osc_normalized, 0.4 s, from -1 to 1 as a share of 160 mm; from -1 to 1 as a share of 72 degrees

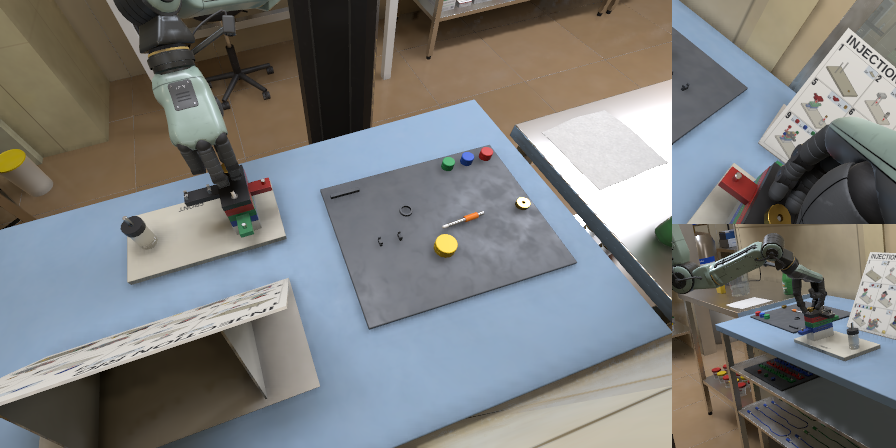R 570 -49 136, 0 0 -100, 86 51 0, 28, tips 19 32 149, 31 80 150, 8 80 150, -14 49 80. Base. Camera 936 246 600, -51 -14 -85, -20 98 -4

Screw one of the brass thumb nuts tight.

[0.005, -0.001, 0.000, -0.004, -0.002, 0.497, 0.51, 0.000, 0.000, 0.000, 0.000, 0.000, 0.000, 0.000, 0.000, 0.000, 0.000, 0.000, 0.000, 0.000, 0.000, 0.000]
